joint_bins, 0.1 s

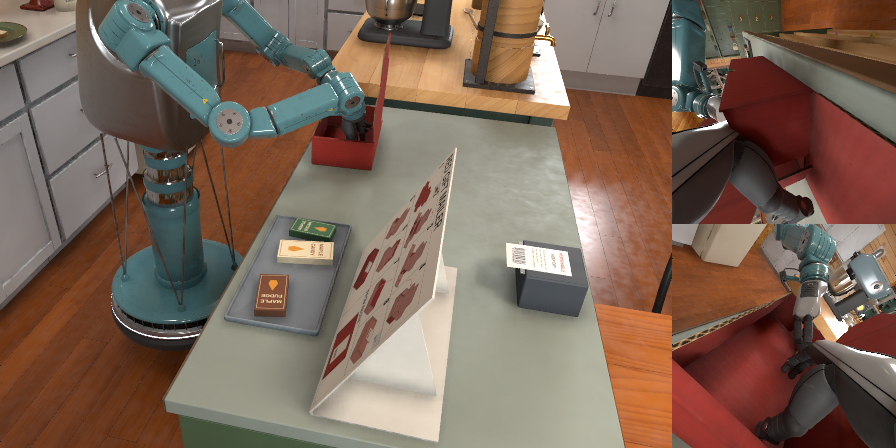R joints 58 11 -39 72 64 -79 -61, 570 -33 22, 17 3 -98, -5 100 2, 76, tips 15 1 124, 21 92 125, 4 92 126. L joints 37 35 -47 111 22 -42 -42, 571 115 30, 81 12 -57, -15 99 0, 64, tips 16 0 123, 21 -80 125, 4 -79 125. Torso joints 261. Base. Camera 795 -1454 739, -15 82 -56, 98 21 4

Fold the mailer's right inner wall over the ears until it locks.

127 127 128 125 128 130 125 201 128 128 128 128 128 128 128 128 128 128 128 128 127 128 128 128 182 129 128 128 128 128 128 128 128 128 128 128 128 128
